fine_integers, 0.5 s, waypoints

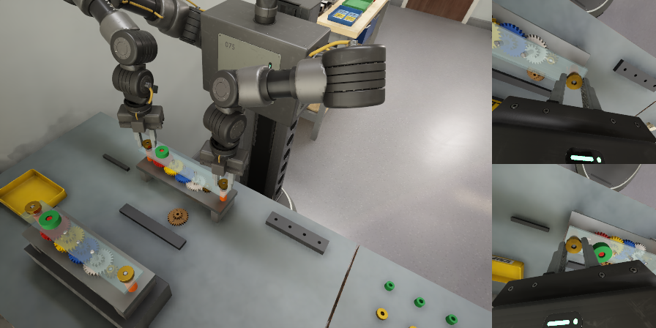R 448 -136 133, 0 0 -100, -55 83 0, 28. L 443 133 133, 0 0 -100, -25 97 0, 28. Base. Camera 880 427 774, -60 -32 -73, -53 84 7
44832,-13624,13312,9033,-30083,52,2819,44301,13346,13268,-3950,31119,31,2822,0,0,0

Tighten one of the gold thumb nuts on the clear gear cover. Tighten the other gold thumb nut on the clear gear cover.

44740,-13738,13347,-9431,-29942,30,20,44067,13231,13260,14289,28008,26,20,-6,-2,-11
